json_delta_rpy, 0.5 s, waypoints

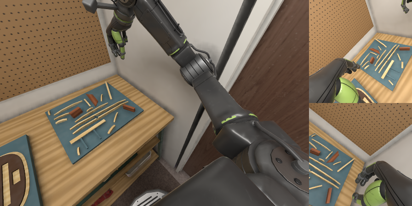R 576 -138 1234, 0 -1 -100, 97 24 -1, 22, tips 15 28 125, 24 64 126, 6 66 126, -10 40 66, -22 39 60. L 390 285 1287, -5 -16 -99, -99 17 2, 96, tips 15 12 123, 21 -106 124, 4 -106 125, -13 -107 122, -28 -104 102. Base. Head -29 46. Camera 92 -36 1433, 61 -34 -72, -48 -88 0

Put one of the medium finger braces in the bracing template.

{"right": {"position": {"x": 0.7, "y": 69.9, "z": -116.0}, "rotation": {"roll": 0.7, "pitch": 0.0, "yaw": 31.9}, "grip": 0.20, "thumb": {"thumb_x": 0.0, "thumb_y": 1.1, "thumb_z": -0.1}, "index": {"index_x": 0.0, "index_y": 0.0, "index_z": -0.3}, "middle": {"middle_x": 0.0, "middle_y": -1.4, "middle_z": 0.0}, "ring": {"ring_x": 0.1, "ring_y": 0.0, "ring_z": 0.6}, "little": {"little_x": 0.2, "little_y": 0.0, "little_z": -0.1}}, "left": {"position": {"x": 0.1, "y": -1.2, "z": 0.4}, "rotation": {"roll": 0.1, "pitch": -0.1, "yaw": 0.1}}, "head": {"pan": 0.1, "tilt": 0.0}}
